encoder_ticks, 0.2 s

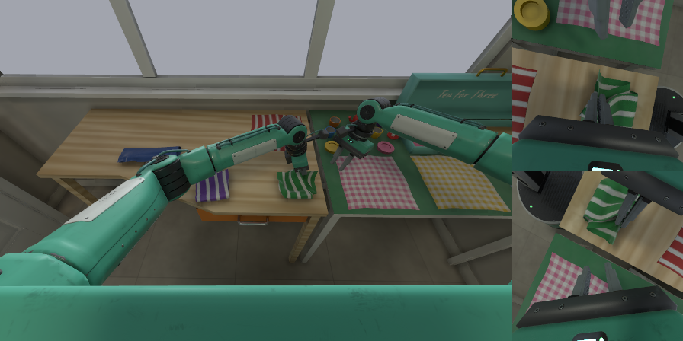R joints 74 51 -87 89 96 -80 -92, 596 -295 833, -16 23 -96, 80 60 1, 28. L joints 61 -1 -75 69 66 -75 -26, 596 -179 793, 0 -34 -94, -100 0 0, 4. Torso joints 611. Base. Head 0 52. Camera 131 -2 1395, 61 0 -79, 0 -100 0
2890,2633,1063,3060,3145,1137,1004,28,2744,2036,1197,2834,2801,1200,1755,4,611,0,0,2048,2047,2639

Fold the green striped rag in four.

2876,2633,1078,3049,3176,1153,1071,31,2744,2036,1197,2834,2801,1200,1755,0,611,0,0,2048,2047,2639
